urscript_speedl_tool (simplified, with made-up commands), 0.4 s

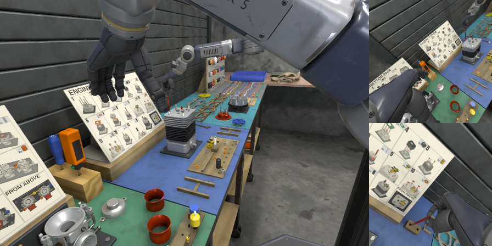R -97 268 1055, 0 100 0, -92 0 38, 0, tips 15 39 124, 16 56 125, 7 44 64, -10 41 57, -22 41 51. L -89 101 365, 12 98 13, 72 0 -69, 96, tips 15 23 117, 21 -117 118, 4 -117 119, -13 -117 115, -28 -115 94. Base. Camera 457, -1 37 93, 100 4 0

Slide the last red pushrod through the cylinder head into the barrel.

right: speedl(in_tool([0.077, -0.098, -0.160, 0.01, 0.01, -0.60]), a=5)
right: rq_move(255)
right: set_thumb([0.000, 0.000, 0.000])
right: set_index([0.000, 0.000, 0.000])
right: set_middle([0.000, 0.003, -0.004])
right: set_ring([0.000, 0.003, -0.003])
right: set_little([0.000, 0.000, 0.000])
left: speedl(in_tool([0.000, 0.000, 0.000, 0.00, 0.00, 0.00]), a=5)
left: rq_move(0)
left: set_thumb([0.000, 0.000, 0.000])
left: set_index([0.000, 0.000, 0.000])
left: set_middle([0.000, 0.000, 0.000])
left: set_ring([0.000, 0.000, 0.000])
left: set_little([0.000, 0.000, 0.000])
set_base([0.000, 0.000, 0.000])
